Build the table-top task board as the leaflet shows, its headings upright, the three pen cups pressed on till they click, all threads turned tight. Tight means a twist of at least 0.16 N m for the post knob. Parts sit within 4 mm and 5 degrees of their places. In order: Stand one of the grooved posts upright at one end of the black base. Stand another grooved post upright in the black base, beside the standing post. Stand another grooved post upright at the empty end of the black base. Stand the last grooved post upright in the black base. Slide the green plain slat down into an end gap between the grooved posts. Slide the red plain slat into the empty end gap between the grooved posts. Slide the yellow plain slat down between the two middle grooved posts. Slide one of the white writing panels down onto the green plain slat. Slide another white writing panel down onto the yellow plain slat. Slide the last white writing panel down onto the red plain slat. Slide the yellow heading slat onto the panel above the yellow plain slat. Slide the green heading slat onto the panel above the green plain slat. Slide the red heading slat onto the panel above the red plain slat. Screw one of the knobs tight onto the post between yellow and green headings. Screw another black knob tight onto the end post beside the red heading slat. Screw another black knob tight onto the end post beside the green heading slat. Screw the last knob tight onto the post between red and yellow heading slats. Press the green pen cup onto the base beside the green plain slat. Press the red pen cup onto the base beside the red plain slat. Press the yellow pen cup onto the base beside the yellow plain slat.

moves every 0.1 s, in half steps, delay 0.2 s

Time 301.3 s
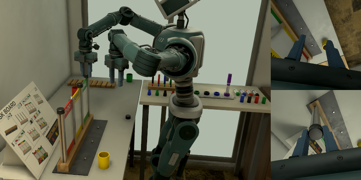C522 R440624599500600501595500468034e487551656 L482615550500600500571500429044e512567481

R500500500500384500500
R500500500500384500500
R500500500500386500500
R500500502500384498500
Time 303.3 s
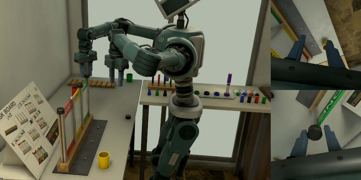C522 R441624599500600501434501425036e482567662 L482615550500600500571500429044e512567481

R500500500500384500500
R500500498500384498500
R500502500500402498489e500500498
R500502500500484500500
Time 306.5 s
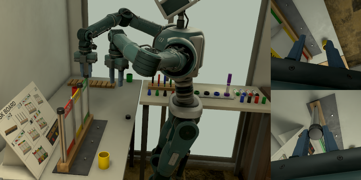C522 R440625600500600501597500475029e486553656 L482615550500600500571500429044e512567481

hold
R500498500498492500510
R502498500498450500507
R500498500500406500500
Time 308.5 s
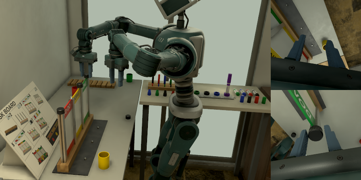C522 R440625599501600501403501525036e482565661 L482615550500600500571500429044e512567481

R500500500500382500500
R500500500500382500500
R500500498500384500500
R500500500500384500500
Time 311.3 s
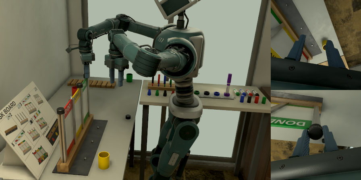C522 R441625599501600501484499599029e483561661 L482615550500600500571500429044e512567482

R500500498500616500500e507478493
R500500500500618502500
R500500500500618502500
R500500500500616500500
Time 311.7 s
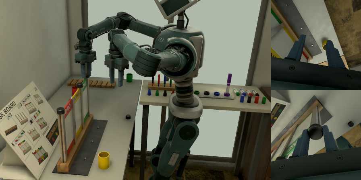C522 R440625599501600500566499575029e484558659 L482615551500600500571500429044e512567482

R498500500500614500500
R500500500500606500500
R500500498500568500500
R500500498500524500500
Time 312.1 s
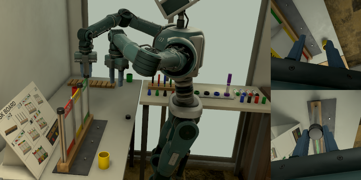C522 R440625600500600501600500496029e486554657 L482615550500600500571500429044e512567481

R500500500
hold
R500500500498492500510
R500500500500450500507
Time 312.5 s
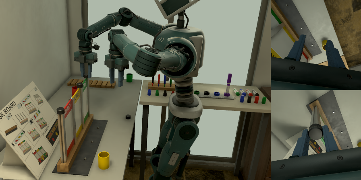C522 R440625599500600501594500466029e487552656 L482615550500600500571500429044e512567481

R500500500500406500500
R500500500500388500500
R500502500500386500500
R500502500500384498500
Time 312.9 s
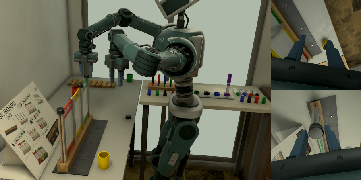C522 R440625599500600501600500503036e486554657 L482615550500600500571500429044e512567481

R500500500500384498500
R500500502500386500500
R500500502498384500500
R500500500498384500500
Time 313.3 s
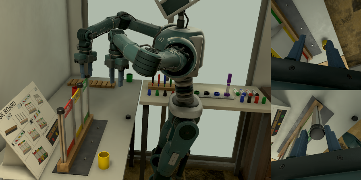C522 R441625599501600500562499579036e484559659 L482615550500600500571500429044e512567481

R500500500500384500500e498508500
R500500500500384500500
R500500500500384500500
R500500500500384500500
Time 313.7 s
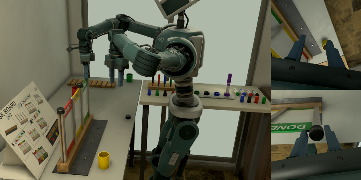C522 R441625599501600500478500598036e483561661 L482615551500600500571500429044e512567481

R500500500500384500500
R500502500498384500500
R500500500498384500500
R498500502500384500500
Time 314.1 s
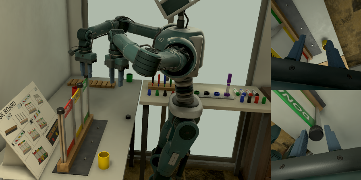C522 R441625599501600501411500545036e483564661 L482615550500600500571500429044e512567481

R500500500500384500500
R500500500500384500500
R500500500500402500489
R500500500500484500500
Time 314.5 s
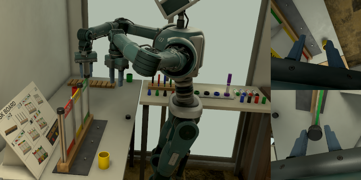C522 R440625599500600501409501459036e482567662 L482615550500600500571500429044e512567481

R500500500500570500500e501488496
R500500500502608500500
R500500498500614500500
R500500500500616500500
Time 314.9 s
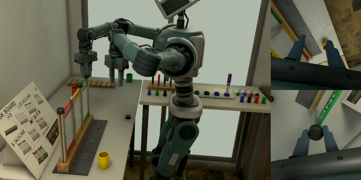C522 R440625600500600501416501446029e482567662 L482615551500600500571500429044e512567481

R500500500500618500500
R502500500500616500500
R502500498500616500500
R500500498500616500500
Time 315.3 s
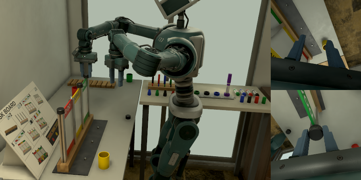C522 R440625600501600501405500531029e482565661 L482615551500600500571500429044e512567481

R500500498500616500500e506484497
R500500500498616500500
R500500500498616500500
R500500498498618500500
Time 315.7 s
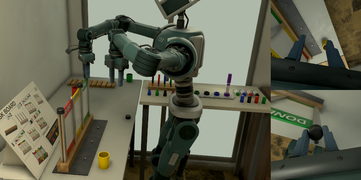C522 R440625599501600501463499593029e483562661 L482615551500600500571500429044e512567481

R500498498500616500500
R500500500500500500500
hold
hold
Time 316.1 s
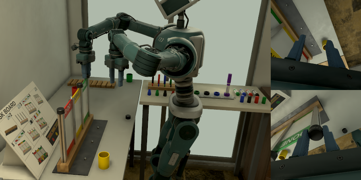C522 R440625600500600501548499588030e484559660 L482615551500600500571500429044e512567481

hold
hold
R500500500500502500492
R500500500500514500500
R498500500500526500500
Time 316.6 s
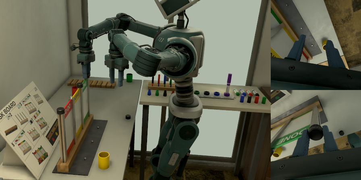C522 R441625600501600501528499596029e484560660 L482615550500600500571500429044e512567481

R500500500500520500500
hold
R498500500500504500500
hold
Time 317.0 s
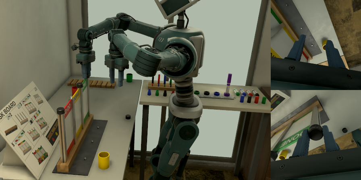C522 R441625600501600501540499592029e484560660 L482615550500600500571500429044e512567481

hold
R500500498
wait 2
R500500500500502500515
hold
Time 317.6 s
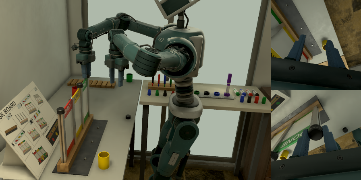C522 R441625600501600501540499591029e484560660 L482615551500600500571500429044e512567481

hold
hold
hold
hold
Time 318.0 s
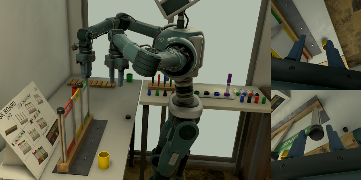C522 R441625600501600501541499591044e484560660 L482615550500600500571500429044e512567481

R500478500 L504518522500498500500
R501460504 L510538545500494500500
R505464528 L515558564500482500500
R511478555 L517574576500468500503
R519496584 L519584584500458500500
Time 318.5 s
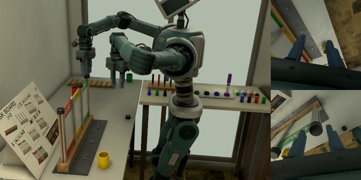C522 R441619600501600501541499591044e484558660 L484621557500600500574500432044e508567484

R524510605 L517584584500452500500e414508580
R528516615 L513584587502448502500e418516591
R528518617e534494606 L512582591502448502500
R530522615 L510576594502448500500
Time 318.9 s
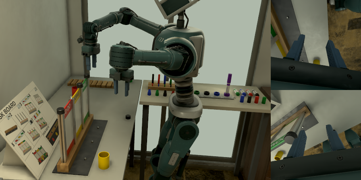C522 R446619620500600500541499591044e487554678 L488639575501600500592499460047e490568499

R532524614500500500500 L511572598502448500500
R532528614 L515572597500448502503
R532530612 L519570598500450502500
R533534610 L522570592502456500500
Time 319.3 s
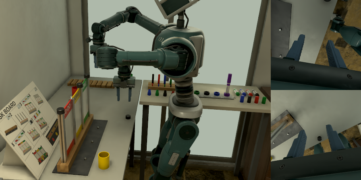C522 R453624646500600500541500591044e497554702 L492656596501600500600499498047e475576523

R535538608e566522574 L521572577502466500500
R536544603e566524564 L512564549500480502500
R533544596 L506550521500492502500
R525540575 L501526506
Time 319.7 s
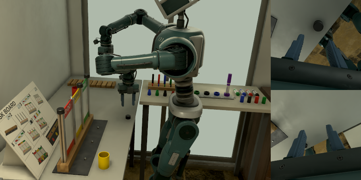C522 R461632670500600500541500591044e511560720 L497672614501600500596499527050e471590546

R517532552 L498508500
R509516527
R501504508
hold
